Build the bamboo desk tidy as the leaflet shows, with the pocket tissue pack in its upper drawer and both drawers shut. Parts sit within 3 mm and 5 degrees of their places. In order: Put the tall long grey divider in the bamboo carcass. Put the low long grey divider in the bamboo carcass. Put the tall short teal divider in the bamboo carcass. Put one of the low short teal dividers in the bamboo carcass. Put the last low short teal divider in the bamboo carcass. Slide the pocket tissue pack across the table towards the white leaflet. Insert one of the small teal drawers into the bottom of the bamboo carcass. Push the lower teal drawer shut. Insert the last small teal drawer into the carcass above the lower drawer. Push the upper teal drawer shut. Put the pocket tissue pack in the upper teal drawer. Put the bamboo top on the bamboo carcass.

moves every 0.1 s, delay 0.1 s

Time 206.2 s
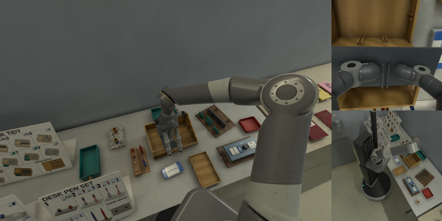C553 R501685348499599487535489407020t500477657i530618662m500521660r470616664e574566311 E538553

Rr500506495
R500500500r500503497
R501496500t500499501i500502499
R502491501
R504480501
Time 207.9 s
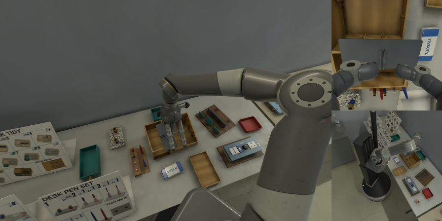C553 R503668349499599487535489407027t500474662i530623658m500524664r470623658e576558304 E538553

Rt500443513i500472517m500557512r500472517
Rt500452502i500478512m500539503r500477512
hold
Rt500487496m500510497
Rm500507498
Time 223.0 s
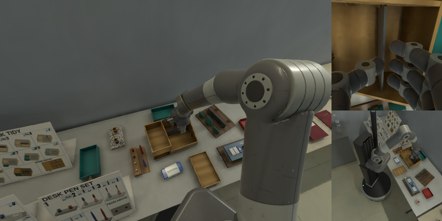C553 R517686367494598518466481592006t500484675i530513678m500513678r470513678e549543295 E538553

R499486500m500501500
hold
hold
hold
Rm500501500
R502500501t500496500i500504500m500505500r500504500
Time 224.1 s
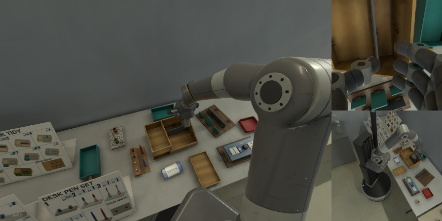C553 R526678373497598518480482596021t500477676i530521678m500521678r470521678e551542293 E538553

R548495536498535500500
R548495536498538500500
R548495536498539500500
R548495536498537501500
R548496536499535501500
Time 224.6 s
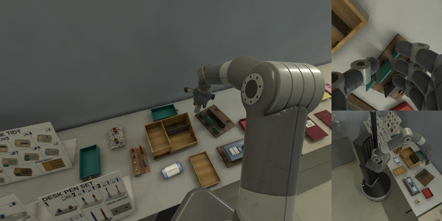C553 R552675393506599512545487588022t500476676i530522678m500521678r470522678e553551303 E538553

R547501535500531500500
R543506532500525500500
R530513522500515500500
R517517511500507500500
R506511504501502500500
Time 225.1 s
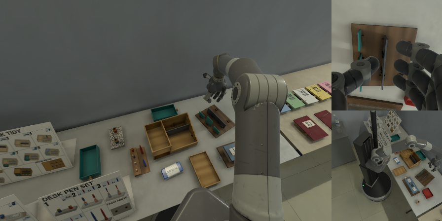C553 R574676409509599505582490556022t500476676i530522678m500521678r470522678e557569316 E538553

hold
hold
hold
R504508493
R510517484
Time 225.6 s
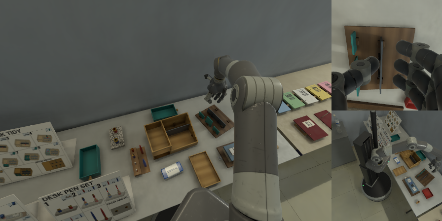C553 R577680411509599505584490553022t500476676i530522678m500521678r470522678e558571318 E538553

R517528474e513493494
R519536469
R517539472
R512536479
R507527488
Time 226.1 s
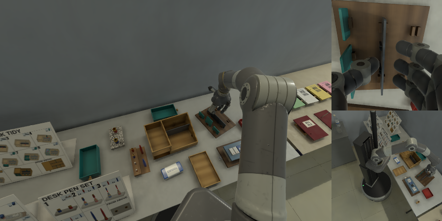C553 R585695398509599506584490553022t500476676i530522678m500521678r470522678e563569316 E538553

R503518495
R500509498
hold
hold
hold
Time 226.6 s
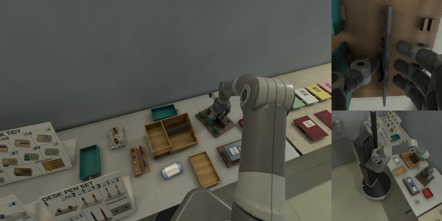C553 R587704395509599505584490553022t500476676i530522678m500521678r470522678e565572317 E538553

Rt500504500i500496500m500497500r500496500
Rt500505500i500495500m500496500r500495500
R500500500t500505500i500495500m500496500r500495500
Rt500505500i500495500m500496500r500495500
Rt500505500i500495500m500496500r500495500
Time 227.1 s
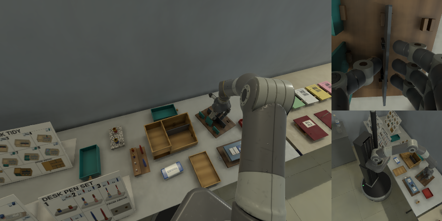C553 R587704395509599506584490553014t500481676i530517678m500518678r470517678e565572317 E538553

R500500500t500505500i500495500m500496500r500495500
Rt500505500i500494500m500496500r500495500
Rt500505500i500494500m500496500r500495500
Rt500505500i500495500m500496500r500495500
Rt500500499i500500499m500495500r500499499
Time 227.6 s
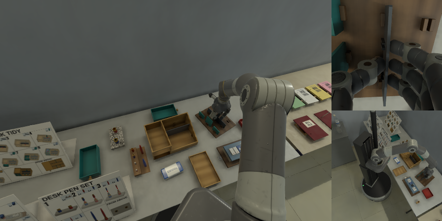C553 R587704395509599506584490553003t500486676i530511679m500512678r470511678e565572317 E538553

Rt500500499m500495500r500500499
Rt500507497i500495498m500499499r500496498
Rt500515494i500491497m500496497r500492497
Rt500522490i500487496m500492496r500488496
Rt500522489i500487495m500490496r500488495
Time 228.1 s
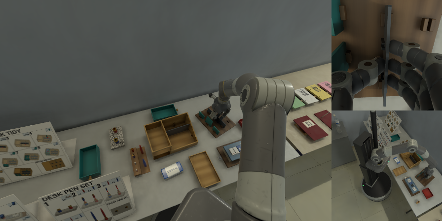C553 R587704395509599506584490553000t500487676i530509678m500510678r470510678e565572317 E538553

R500499500
R500493500t500521490m500491496r500488495
R500485500
R499470499500496500500
R497459498500493500500
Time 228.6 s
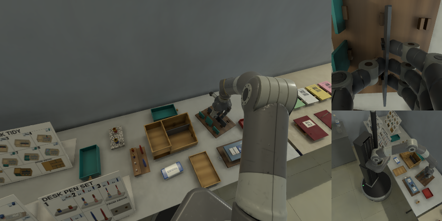C553 R586700395509599506584490554000t500488676i530509678m500509678r470509678e565570316 E538553

R493451496500489500500
R487450492499486500500
R479456488499484500500
R472465484500483500500
R464476479500482500500
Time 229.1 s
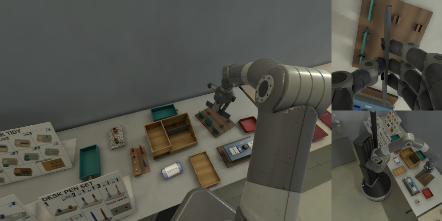C553 R581677392508599508570489571000t500488676i530509678m500509678r470509678e563554305 E538553

R458485476499480500500
R452493473499477500500
R448498471499475500500
R446499469499474500500
R445500469499474500500
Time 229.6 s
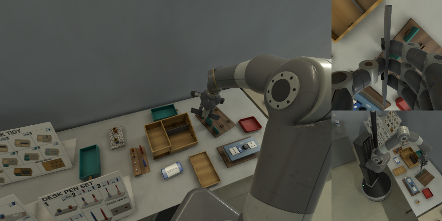C553 R554669376504599511531489594000t500488676i530509678m500509678r470509678e557541292 E538553

R445500470499475500500
R446500470499476501500
R446500469499478501500
R447500469499479500500
R447500470499482500500
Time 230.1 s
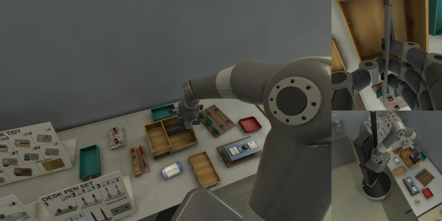C553 R523669359499599511486489598000t500488676i530509678m500509678r470509678e550535283 E538553

R449500472500485501500
R460500478500490501500t500520490i500486494
R474499485499495501500
R487499493
R496500498500500500500
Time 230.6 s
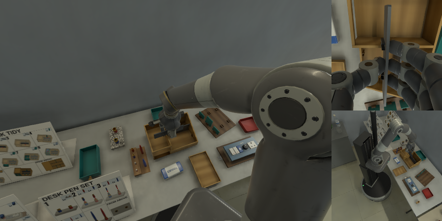C553 R503669348497599510466489594000t500488676i530509678m500509677r470509678e543533280 E538553

hold
hold
R508499503
R518499506
R530499510500500501500
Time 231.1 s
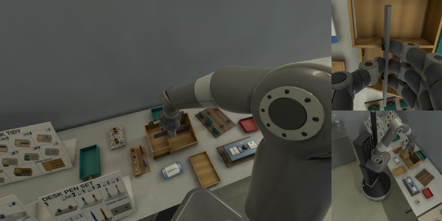C553 R503669348497599510466489594000t500488676i530509678m500509677r470509678e543533279 E538553

R538500512
R538502512
R531505511501501500500
R519509507
R509512502
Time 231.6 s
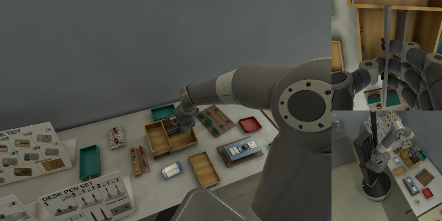C553 R522671354496599511467488594000t500488676i530509678m500509677r470509678e551533280 E538553

R502515500
R499517500
R498518500
R498518499
R498517498
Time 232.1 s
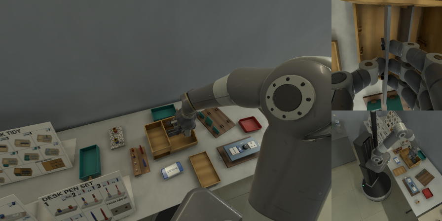C553 R522680354496599511467489594000t500488676i530509678m500509677r470509678e551537286 E538553

R498516498
R499516499
R499516500
R500516500
R500516500t500520491i500486493r500487494
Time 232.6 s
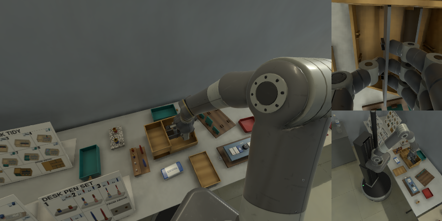C553 R522689354496599511467489594000t500488676i530509678m500509677r470509678e549541292 E538553

R500517500
R501518500
R501518500
R500519500
R500518500
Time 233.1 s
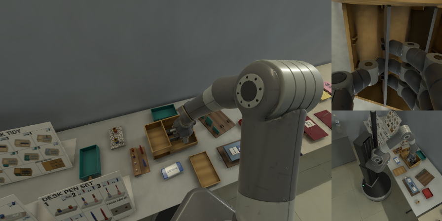C553 R522699354496599511467489594000t500488676i530508678m500509677r470509678e547546298 E538553

R500516499
R500509499
hold
R501501499
hold
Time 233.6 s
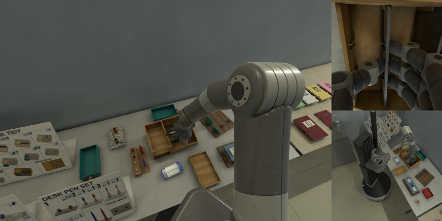C553 R522704354496599511467488594000t500488676i530508678m500509677r470509678e545550302 E538553

R500500500
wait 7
Rt500518492i500486494m500492497
R500500500501500501500t500509496i500493497m500496498r500494497
R501501499503500501500t500499500i500501500m500501500r500501500
R501501499504500501500t500498500i500502500m500502500r500502500
R500500499503500501500t500497500i500503500m500503500r500502500
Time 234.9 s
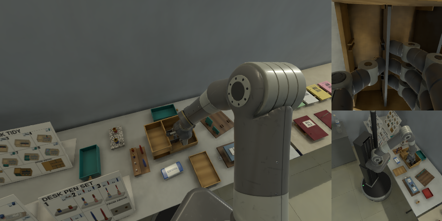C553 R522704354495599514467485593001t500486676i530510678m500511678r470511678e545549302 E538553

R500495500t500496500i500503500m500503500r500503500
R501486500
R500474499t500498500i500503500
R500463499m500501500r500501500
R501457500r500501500
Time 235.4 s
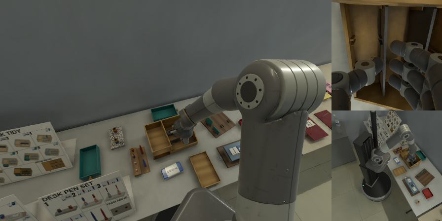C553 R522696354495599516467483593008t500483676i530514678m500514678r470514678e546545297 E538553

R500457501m500501500
R500466501
R500477500
R500489500
hold
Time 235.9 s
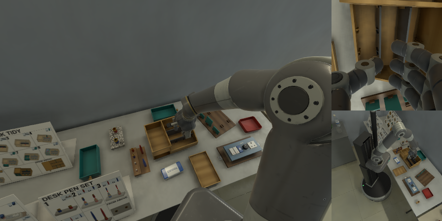C553 R522678354495599516467483593009t500482676i530515678m500515678r470515678e551535284 E538553

hold
hold
hold
Rt500497500i500488495m500502500r500488495
hold
Ri500488495r500488495
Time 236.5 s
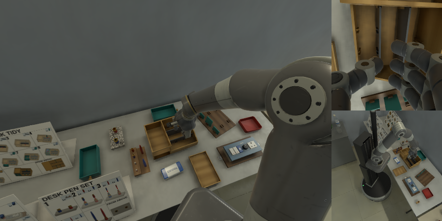C553 R522678354494599516467483593010t500482676i530512677m500515678r470512677e551535284 E538553

Ri500489494r500489494
Ri500489494r500489494
Ri500490494r500490494
Ri500493495r500493495
Ri500495495r500495495
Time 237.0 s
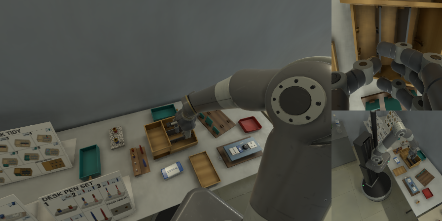C553 R522678354494599516467484593014t500480676i530495669m500517678r470495669e551535284 E538553

Ri500497496r500497496
Ri500497496r500497496
Ri500497496r500497496
Ri500498496r500497496
R502500501500499500500i500498496r500498496
R510499504501493499500i500498496r500498496
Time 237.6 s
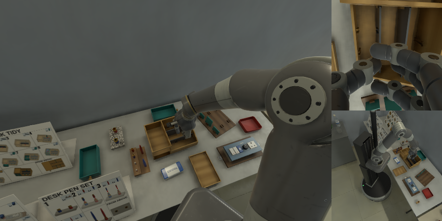C553 R522678354494599516467484593014t500480676i530487660m500517678r470487660e551535284 E538553

R520498507501486497500i500498496r500498496
R531497511501475495500i500498496r500498496
R539496514502464494500i500498496r500498496
R541496515504458493500i500498496r500498496
R539496514506457493500i500498496r500499496
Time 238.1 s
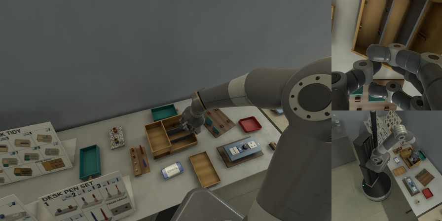C553 R535677359495599516434485574014t500480676i530484654m500517678r470484654e560536284 E538553

R535496512507458494500i500499496r500499496
R534496512507459495500i500499496r500499496
R534497511507461497500
R533498511508463498500
R533497512508464499500
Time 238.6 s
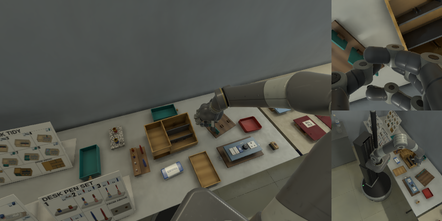C553 R552675365491597522401488511014t500480676i530482648m500517678r470482648e581540281 E538553

R535496513507466500500
R537497513506470501500
R532498511504479501500
R523498509503489501500
R512499505501495501500
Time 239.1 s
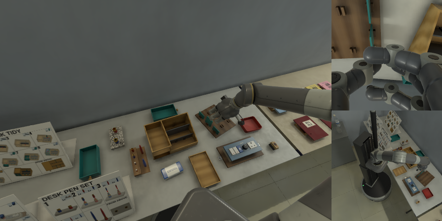C553 R571673372477594524414492450014t500480676i530481647m500517678r470482647e608554275 E538553

hold
hold
hold
hold
R499510505
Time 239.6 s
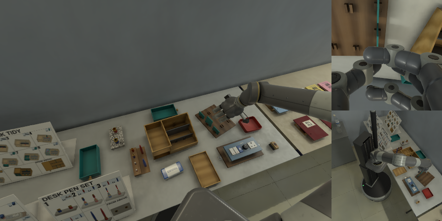C553 R576673374474593524418491444014t500480676i530481647m500517678r470482647e611556275 E538553

R498521511
R496535518
R496543521
R497543516501500499500
R499536509
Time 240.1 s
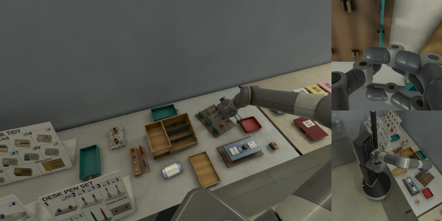C553 R574687381473594523418491444014t500480676i530481647m500517678r470482647e612566285 E538553

R500524504
R502515502
R502507501
hold
hold
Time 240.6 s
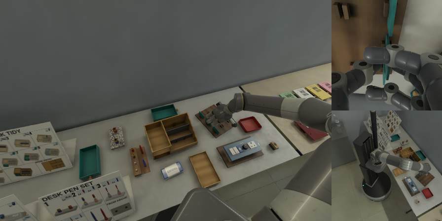C553 R574699384474594524418492444014t500480676i530481647m500517678r470482647e612574292 E538553

hold
Rt500512498m500491498
Rm500488495
Rt500510498m500488495
Rt500507498m500488495
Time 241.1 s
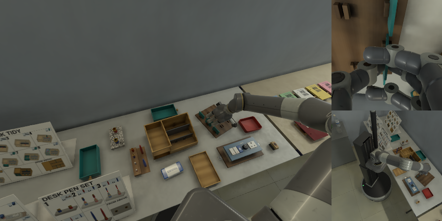C553 R574699384474594524418492444001t500486675i530481647m500511676r470482647e612574292 E538553

Rt500510496
Rt500513495m500489495
Rt500516493
Rt500518492
Rt500517492
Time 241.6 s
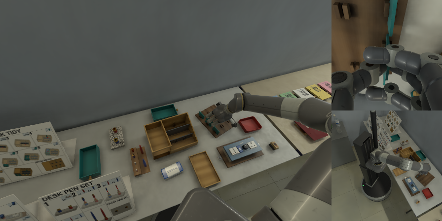C553 R574699384474594524418492444000t500490675i530481647m500512676r470482647e612574292 E538553

hold
hold
R500494500
R500486500
R498474499500501500500
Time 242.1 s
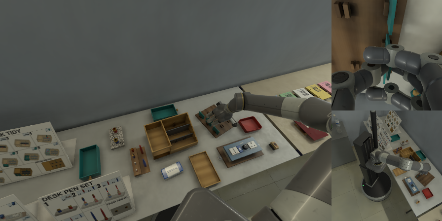C553 R574698384474594524418492444000t500492674i530481647m500514677r470482647e612573291 E538553

R494464498500502500500
R483459494500503500500
R470460490500504500500
R459466487500505500500
R451473485499505500500
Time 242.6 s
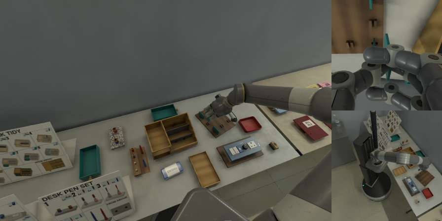C553 R565678380476593526415493449000t500493674i530481647m500514677r470482647e606559285 E538553

R449476483499506500500
R448476483500506500500
R447476483500506500500
R448478483500505501500
R450483484500504501500
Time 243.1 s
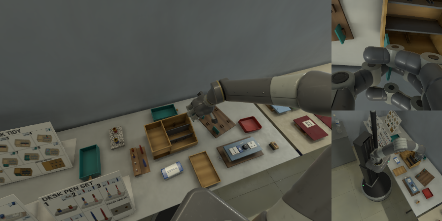C553 R536664371480594529409493459000t500493674i530481647m500514677r470482647e586541280 E538553

R455490485500503500500
R469502490500502500500
R484511494
R496510498499500501500
hold
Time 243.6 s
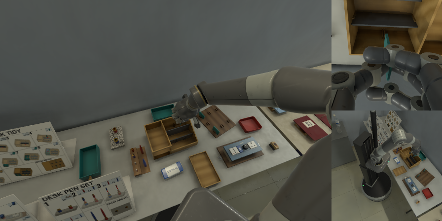C553 R519664365481594530407493463000t500493674i530481647m500514677r470482647e572536279 E538553

R500500500
hold
R500500501
R499503508502499504500
R498506514504497508500
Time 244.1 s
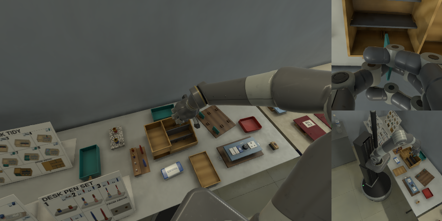C553 R519664366480593530408492463000t500493674i530481647m500514677r470482647e572536280 E538553

R499510512504498507500
R500513507502499503500
R498515502
R499515501
R500515501
